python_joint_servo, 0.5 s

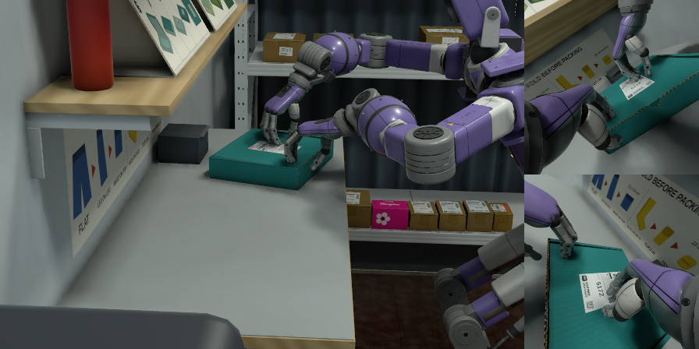R joints 125 38 -85 98 -107 64 -145, 595 -58 69, -5 1 -100, 87 50 -4, 19, tips 15 29 124, 21 64 125, 4 63 125, -13 65 121. L joints 108 52 -79 130 30 -67 67, 540 85 58, 31 -10 -94, -90 30 -33, 33, tips 15 -23 124, 21 -71 125, 4 -71 125, -13 -72 122. Torso joints 279. Base. Camera 514 1906 655, 6 -94 -33, -100 -7 1
right.servo_j([2.177, 0.657, -1.489, 1.708, -1.868, 1.112, -2.539])
right.gripper.move(0.019)
right.move_thumb(0.015, 0.029, 0.124)
right.move_index(0.021, 0.064, 0.125)
right.move_middle(0.004, 0.063, 0.125)
right.move_ring(-0.013, 0.065, 0.121)
left.servo_j([1.892, 0.914, -1.380, 2.272, 0.529, -1.170, 1.162])
left.gripper.move(0.033)
left.move_thumb(0.015, -0.023, 0.124)
left.move_index(0.021, -0.071, 0.125)
left.move_middle(0.004, -0.071, 0.125)
left.move_ring(-0.013, -0.072, 0.122)
torso.move(0.279)
base.move(0.000, 0.000, 0.000)

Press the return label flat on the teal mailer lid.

right.servo_j([2.171, 0.672, -1.496, 1.798, -1.897, 1.134, -2.462])
right.gripper.move(0.020)
right.move_index(0.021, 0.065, 0.126)
right.move_middle(0.004, 0.066, 0.126)
right.move_ring(-0.013, 0.065, 0.122)
left.servo_j([1.886, 0.909, -1.388, 2.254, 0.540, -1.161, 1.156])
left.gripper.move(0.036)
left.move_middle(0.003, -0.075, 0.128)
